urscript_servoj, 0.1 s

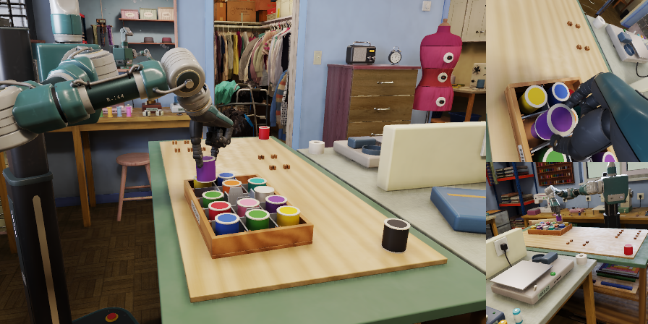R joints 103 142 -87 121 112 -77 -43, 181 -472 135, 0 1 -100, 93 38 0, 26, tips 16 19 124, 15 74 125, 7 45 62, -10 43 56, -22 42 51. Torso joints 690. Base. Camera -282 -1132 369, 63 72 -29, 76 -65 1
servoj([1.7972, 2.4840, -1.5251, 2.1189, 1.9547, -1.3457, -0.7578])
rq_move(187)
set_thumb([0.016, 0.019, 0.124])
set_index([0.015, 0.074, 0.125])
set_middle([0.007, 0.045, 0.062])
set_ring([-0.010, 0.043, 0.056])
set_little([-0.022, 0.042, 0.051])
set_torso([0.690])
set_base([0.000, 0.000, 0.0000])

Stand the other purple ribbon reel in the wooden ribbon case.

servoj([1.7997, 2.4856, -1.5442, 2.1162, 1.9454, -1.3358, -0.7662])
rq_move(228)
set_thumb([0.017, 0.027, 0.123])
set_index([0.016, 0.065, 0.124])
set_ring([-0.011, 0.042, 0.056])
set_little([-0.021, 0.041, 0.051])
set_base([0.000, 0.000, -0.0001])
